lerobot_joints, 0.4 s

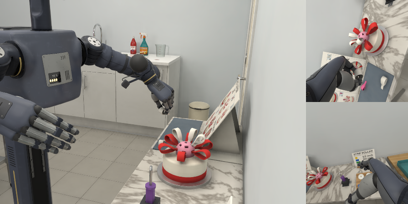R joints 50 97 -48 111 130 -39 22, 480 -342 320, 7 76 -64, 100 -9 0, 96, tips 15 -12 123, 21 106 124, 4 106 125, -13 107 122, -28 104 102. L joints 51 51 -52 135 37 -110 36, 442 251 183, -2 46 -89, -96 22 14, 0, tips 15 -36 124, 16 -58 125, 6 -44 69, -10 -41 61, -21 -39 56. Torso joints 702. Base. Camera 928 -715 545, -47 84 -29, 87 49 2
{"right_j1.pos": 49.6, "right_j2.pos": 97.5, "right_j3.pos": -47.8, "right_j4.pos": 111.1, "right_j5.pos": 130.1, "right_j6.pos": -38.9, "right_j7.pos": 21.6, "right_grip.pos": 100, "right_thumb_x.pos": 15.0, "right_thumb_y.pos": -12.1, "right_thumb_z.pos": 123.0, "right_index_x.pos": 21.1, "right_index_y.pos": 105.7, "right_index_z.pos": 124.2, "right_middle_x.pos": 4.0, "right_middle_y.pos": 106.4, "right_middle_z.pos": 125.3, "right_ring_x.pos": -12.5, "right_ring_y.pos": 106.7, "right_ring_z.pos": 121.6, "right_little_x.pos": -28.1, "right_little_y.pos": 104.4, "right_little_z.pos": 102.2, "left_j1.pos": 51.4, "left_j2.pos": 51.3, "left_j3.pos": -52.3, "left_j4.pos": 135.0, "left_j5.pos": 37.2, "left_j6.pos": -109.5, "left_j7.pos": 36.0, "left_grip.pos": 0, "left_thumb_x.pos": 14.8, "left_thumb_y.pos": -36.1, "left_thumb_z.pos": 124.3, "left_index_x.pos": 15.8, "left_index_y.pos": -58.2, "left_index_z.pos": 125.2, "left_middle_x.pos": 6.5, "left_middle_y.pos": -44.0, "left_middle_z.pos": 69.4, "left_ring_x.pos": -9.8, "left_ring_y.pos": -40.9, "left_ring_z.pos": 61.5, "left_little_x.pos": -21.4, "left_little_y.pos": -39.3, "left_little_z.pos": 56.4, "t1.pos": 702.5, "forward.pos": 0.0, "left.pos": 0.0, "turn_left.pos": 0.0}

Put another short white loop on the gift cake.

{"right_j1.pos": 49.6, "right_j2.pos": 97.5, "right_j3.pos": -47.7, "right_j4.pos": 111.1, "right_j5.pos": 130.1, "right_j6.pos": -38.9, "right_j7.pos": 21.6, "right_grip.pos": 100, "right_thumb_x.pos": 14.9, "right_thumb_y.pos": -12.0, "right_thumb_z.pos": 123.1, "right_index_x.pos": 21.1, "right_index_y.pos": 105.6, "right_index_z.pos": 124.3, "right_middle_x.pos": 3.9, "right_middle_y.pos": 106.3, "right_middle_z.pos": 125.3, "right_ring_x.pos": -12.6, "right_ring_y.pos": 106.7, "right_ring_z.pos": 121.6, "right_little_x.pos": -28.2, "right_little_y.pos": 104.3, "right_little_z.pos": 102.2, "left_j1.pos": 57.4, "left_j2.pos": 40.9, "left_j3.pos": -53.1, "left_j4.pos": 127.0, "left_j5.pos": 44.1, "left_j6.pos": -101.3, "left_j7.pos": 32.8, "left_grip.pos": 0, "left_thumb_x.pos": 15.1, "left_thumb_y.pos": -40.7, "left_thumb_z.pos": 123.0, "left_index_x.pos": 16.5, "left_index_y.pos": -53.9, "left_index_z.pos": 123.9, "left_middle_x.pos": 6.4, "left_middle_y.pos": -43.9, "left_middle_z.pos": 69.2, "left_ring_x.pos": -9.9, "left_ring_y.pos": -40.6, "left_ring_z.pos": 61.9, "left_little_x.pos": -21.1, "left_little_y.pos": -39.3, "left_little_z.pos": 57.0, "t1.pos": 702.3, "forward.pos": 0.0, "left.pos": 0.1, "turn_left.pos": 0.0}
